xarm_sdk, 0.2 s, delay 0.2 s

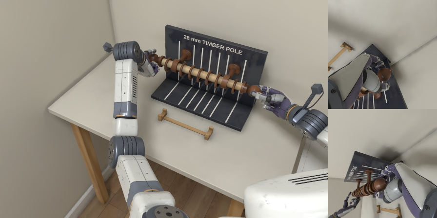R 678 132 180, 13 99 0, 89 -12 -43, 43, tips 15 18 124, 24 75 125, 6 76 125, -10 40 66, -22 39 59. L 728 540 183, 98 -13 -18, 18 -2 98, 43, tips 15 -17 125, 24 -76 126, 6 -75 125, -10 -41 64, -22 -39 58. Base. Camera -138 130 866, 65 28 -71, 38 -93 -2
right.set_servo_cartesian([678.5, 131.9, 180.0, -90.2, -64.3, -7.2])
right.set_gripper_position(377)
right.move_thumb(14.9, 17.9, 123.9)
right.move_index(23.6, 75.1, 125.3)
right.move_middle(6.0, 76.0, 125.2)
right.move_ring(-10.3, 40.4, 66.1)
right.move_little(-21.7, 39.2, 59.2)
left.set_servo_cartesian([728.3, 540.1, 182.6, 100.1, 0.4, 82.5])
left.set_gripper_position(382)
left.move_thumb(14.7, -17.5, 124.8)
left.move_index(24.1, -75.8, 125.5)
left.move_middle(5.9, -75.5, 125.3)
left.move_ring(-10.2, -41.0, 64.1)
left.move_little(-21.6, -38.8, 58.3)
base.move(0.0, 0.0, 0.0)

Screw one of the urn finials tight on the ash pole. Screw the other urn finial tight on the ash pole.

right.set_servo_cartesian([679.3, 131.8, 180.2, -90.1, -64.1, -7.4])
right.set_gripper_position(211)
right.move_thumb(14.9, 18.5, 124.9)
right.move_index(23.6, 69.0, 125.4)
right.move_middle(6.0, 70.0, 125.2)
right.move_ring(-10.4, 40.1, 66.0)
right.move_little(-21.4, 39.2, 59.3)
left.set_servo_cartesian([728.5, 538.3, 181.7, 100.1, 0.5, 82.4])
left.set_gripper_position(199)
left.move_thumb(14.8, -24.5, 124.8)
left.move_index(23.2, -75.2, 125.6)
left.move_middle(5.9, -70.5, 125.2)
left.move_ring(-10.2, -39.9, 66.1)
left.move_little(-21.5, -38.9, 59.3)
base.move(0.1, 0.0, 0.0)
